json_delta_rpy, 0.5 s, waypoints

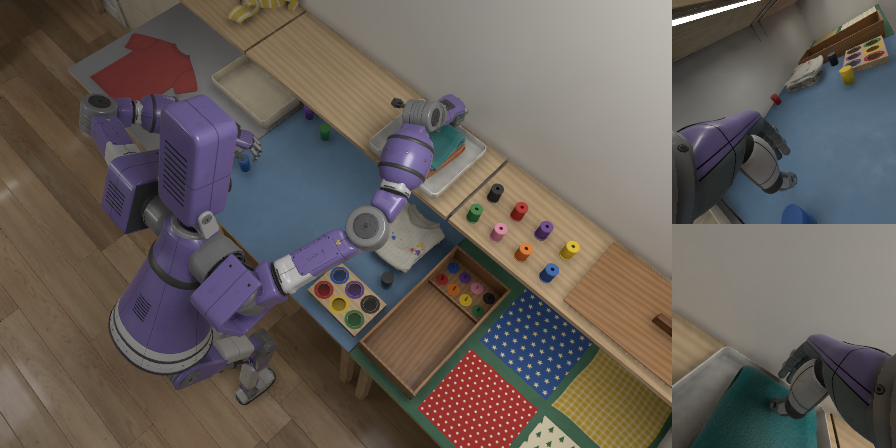R 749 -197 1215, 23 0 -97, 97 0 23, 32, tips 15 23 125, 21 70 125, 4 70 125, -12 70 122. L 427 300 858, 9 -10 -99, -66 73 -14, 28, tips 15 -26 124, 21 -68 126, 4 -69 125, -13 -69 122. Base. Camera -102 -640 2353, 33 33 -88, 72 -70 1

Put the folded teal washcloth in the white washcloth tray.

{"right": {"position": {"x": -2.9, "y": 0.1, "z": 24.2}, "rotation": {"roll": 0.4, "pitch": -4.5, "yaw": 0.0}, "grip": 0.32, "thumb": {"thumb_x": -0.2, "thumb_y": 0.7, "thumb_z": 0.1}, "index": {"index_x": 0.0, "index_y": -0.1, "index_z": 0.0}, "middle": {"middle_x": 0.0, "middle_y": 0.1, "middle_z": 0.0}, "ring": {"ring_x": 0.0, "ring_y": 0.2, "ring_z": 0.1}}, "left": {"position": {"x": 0.2, "y": -0.3, "z": 0.2}, "thumb": {"thumb_x": -0.1, "thumb_y": 0.7, "thumb_z": 0.3}, "index": {"index_x": 0.0, "index_y": -0.1, "index_z": 0.0}, "middle": {"middle_x": 0.0, "middle_y": -0.1, "middle_z": 0.0}, "ring": {"ring_x": 0.0, "ring_y": 0.4, "ring_z": -0.4}}, "base": {"forward": 0.0, "left": -0.1, "turn_left": 0.0}}
